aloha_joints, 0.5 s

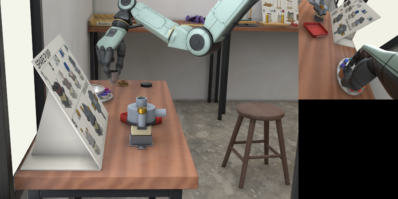R joints 30 30 82 40 -109 -77, 613 -163 97, 0 0 -100, 47 88 0, 21, tips 20 28 148, 20 83 150, 8 54 75, -13 51 67. Torso joints 647. Base. Camera 331 1424 466, 9 -96 -28, -100 -10 2
[0.518, 0.531, 1.434, 0.690, -1.903, -1.347, 0.18, 0.020, 0.028, 0.148, 0.020, 0.083, 0.150, 0.008, 0.054, 0.075, -0.013, 0.051, 0.067, 0.647, 0.000, 0.000, 0.000]

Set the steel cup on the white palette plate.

[0.415, 0.798, 0.982, 0.662, -1.864, -1.615, 0.05, 0.021, 0.044, 0.145, 0.022, 0.067, 0.146, 0.008, 0.053, 0.076, -0.013, 0.051, 0.067, 0.647, 0.000, 0.000, 0.000]
